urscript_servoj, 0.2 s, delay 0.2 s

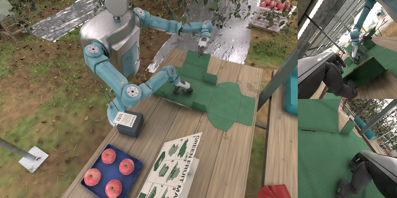R joints 82 24 -89 100 36 -70 64, 553 -32 1, 1 -5 -100, 95 33 -1, 33, tips 18 14 108, 15 81 109, 6 44 74. L joints 61 42 -31 76 111 -80 -65, 570 218 128, 6 -43 -90, -13 89 -44, 30, tips 16 -16 107, 16 -78 108, 6 -44 74. Torso joints 210. Base. Camera 698 -721 810, -32 54 -78, 89 44 -6
servoj([1.4322, 0.4106, -1.5561, 1.7417, 0.6310, -1.2255, 1.1184]) # right
rq_move(167) # right
set_thumb([0.018, 0.014, 0.108]) # right
set_index([0.015, 0.081, 0.109]) # right
set_middle([0.006, 0.044, 0.074]) # right
servoj([1.0725, 0.7397, -0.5350, 1.3311, 1.9339, -1.4041, -1.1364]) # left
rq_move(174) # left
set_thumb([0.016, -0.016, 0.107]) # left
set_index([0.016, -0.078, 0.108]) # left
set_middle([0.006, -0.044, 0.074]) # left
set_torso([0.210])
set_base([0.000, 0.000, 0.0000])

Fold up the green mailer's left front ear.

servoj([1.4372, 0.4769, -1.5805, 1.9771, 0.6013, -1.3111, 1.1873]) # right
rq_move(172) # right
set_thumb([0.017, 0.015, 0.107]) # right
set_index([0.016, 0.080, 0.107]) # right
set_middle([0.006, 0.043, 0.074]) # right
servoj([1.0541, 0.8685, -0.4947, 1.3839, 2.0036, -1.4688, -1.1381]) # left
rq_move(175) # left
set_base([0.000, 0.000, -0.0003])
